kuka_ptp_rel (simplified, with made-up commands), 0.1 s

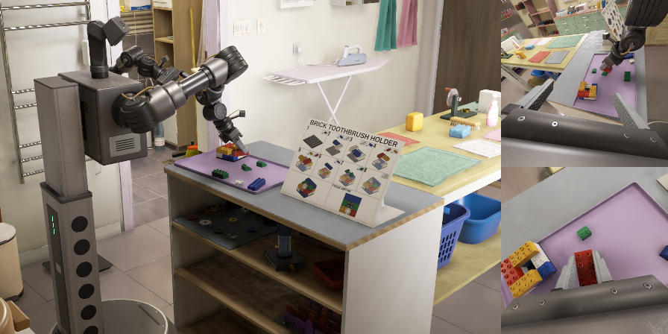R joints 113 6 -128 111 -63 -22 24, 583 -131 88, 56 -12 -82, -20 -98 1, 30. L joints 68 54 -36 132 -64 -4 -101, 506 167 291, 49 -75 -44, -85 -32 -42, 110. Torso joints 716. Base. Camera -842 -2090 870, 56 75 -33, 80 -60 0

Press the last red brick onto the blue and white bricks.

R: PTP_REL {A1 -0.52, A2 -0.56, A3 0.65, A4 -3.08, A5 3.69, A6 0.97, A7 -7.78}
R: GRIP(0.2)
L: PTP_REL {A1 -0.17, A2 0.06, A3 0.02, A4 -0.08, A5 0.11, A6 0.01, A7 -0.19}
